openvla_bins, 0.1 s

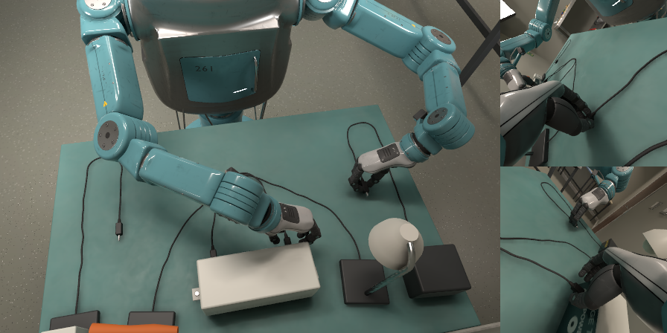R 80 147 711, 0 61 79, 99 -10 8, 37, tips 15 21 125, 21 73 125, 4 73 125. L 273 40 816, -1 62 78, 100 -7 6, 8, tips 15 -37 124, 21 -59 125, 4 -60 125. Base. Camera 1542, 2 -51 -86

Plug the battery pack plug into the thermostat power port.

121 119 121 128 128 128 97 128 128 128 128 128 128 128 128 128 120 125 115 129 130 126 0 128 128 128 128 128 128 128 128 128 128 128 128
